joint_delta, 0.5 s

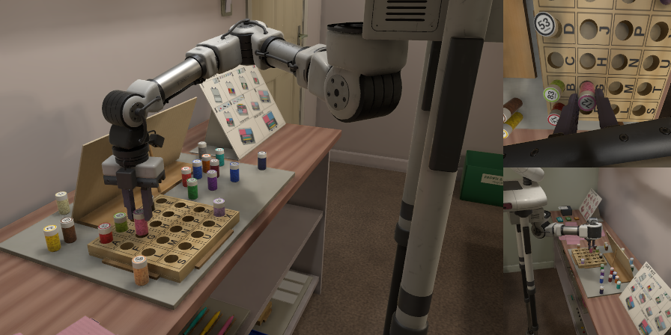R joints 44 98 -102 118 -88 77 -25, 659 98 89, 0 -1 -100, -99 -14 0, 25. Torso joints 674. Base. Camera 188 767 525, 29 -87 -39, -95 -31 -1

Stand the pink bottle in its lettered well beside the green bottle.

R495491486496486492502492 B500500500
